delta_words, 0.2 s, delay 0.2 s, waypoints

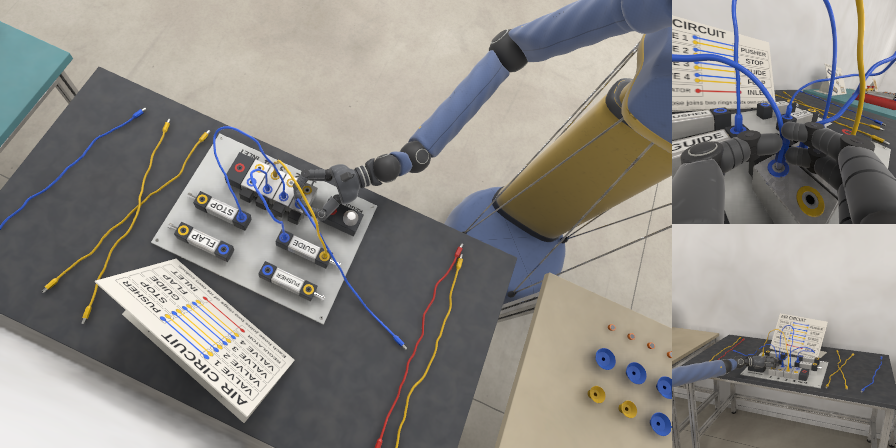R 13 1165 465, -93 14 -34, -36 -9 93, 0, tips 0 -14 158, 15 6 162, -15 12 160. Base. Camera 1251, 10 94 32, 99 -10 0

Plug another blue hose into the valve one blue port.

R right 2 down 8 tipaway 0 close 1t500515490i500484489m500487493 B500501500
